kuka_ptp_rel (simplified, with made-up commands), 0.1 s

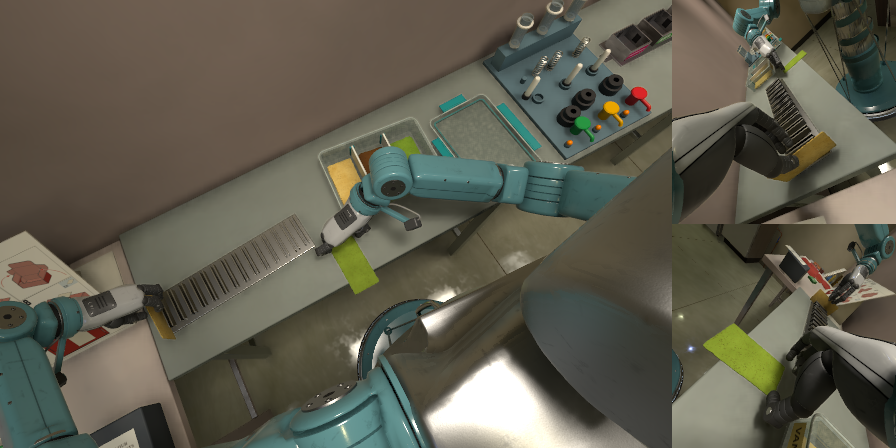R joints 42 0 -63 89 50 -71 -29, 350 134 19, 0 0 -100, -8 100 0, 36, tips 16 12 111, 15 82 113, 6 44 74. L joints 15 73 -12 68 113 -85 -100, 367 531 73, 1 -1 -100, -23 97 -1, 14, tips 15 -32 124, 21 -61 126, 4 -61 126. Torso joints 310. Base. Camera 134 204 786, 32 -9 -94, -40 -91 -5

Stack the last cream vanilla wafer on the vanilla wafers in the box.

R: PTP_REL {A1 -0.27, A2 -0.04, A3 -0.18, A4 -0.75, A5 -0.05, A6 0.69, A7 -0.54}
R: GRIP(35.9)
L: PTP_REL {A1 0.39, A2 -0.39, A3 -0.35, A4 -0.25, A5 -0.59, A6 0.10, A7 -0.07}
L: GRIP(14.3)
